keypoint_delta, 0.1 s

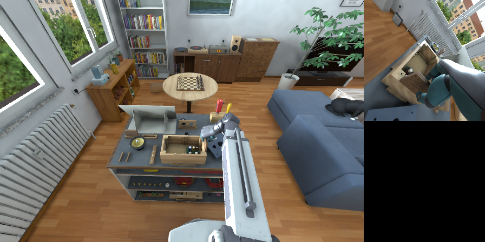R 158 687 543, 6 98 20, -100 5 5, 9, tips 15 28 122, 15 67 123, 6 35 84, -8 31 77, -18 32 69. Base. Camera 879, 0 69 73, 100 0 0

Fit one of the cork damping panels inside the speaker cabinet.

R499500500505500500496500501t500500500i500501500m500501503r499500501l500501502 B500500500
